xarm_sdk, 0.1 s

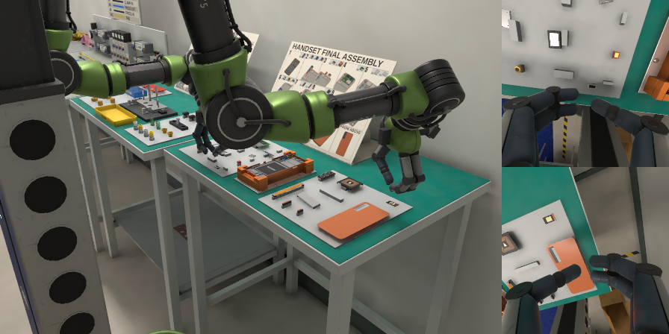R 484 -337 93, 0 0 -100, -26 -97 0, 10, tips 0 -14 129, 12 13 131, -12 13 131. L 350 142 37, 0 2 -100, 4 -100 -2, 16, tips 0 16 128, 12 -17 130, -12 -17 130. Base. Camera -229 -817 527, 54 73 -43, 80 -60 -2
right.set_servo_cartesian([483.5, -337.3, 93.1, 180.0, -0.1, -14.9])
right.set_gripper_position(69)
right.move_thumb(0.0, -14.2, 129.1)
right.move_index(11.5, 13.2, 130.8)
right.move_middle(-11.5, 13.1, 130.8)
left.set_servo_cartesian([349.7, 142.0, 37.4, -178.6, 0.0, 2.1])
left.set_gripper_position(105)
left.move_thumb(0.0, 16.0, 128.3)
left.move_index(11.5, -16.8, 130.1)
left.move_middle(-11.5, -16.8, 130.1)
base.move(0.0, 0.0, 0.0)

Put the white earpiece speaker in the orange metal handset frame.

right.set_servo_cartesian([483.5, -337.5, 93.0, 180.0, -0.1, -14.9])
right.move_thumb(0.0, -14.3, 129.1)
right.move_index(11.5, 12.6, 131.0)
right.move_middle(-11.5, 12.6, 131.0)
left.set_servo_cartesian([347.7, 134.1, 20.2, -179.8, 0.0, 3.1])
left.set_gripper_position(91)
left.move_thumb(0.0, 14.5, 129.1)
left.move_index(11.5, -15.4, 130.0)
left.move_middle(-11.5, -15.4, 129.8)
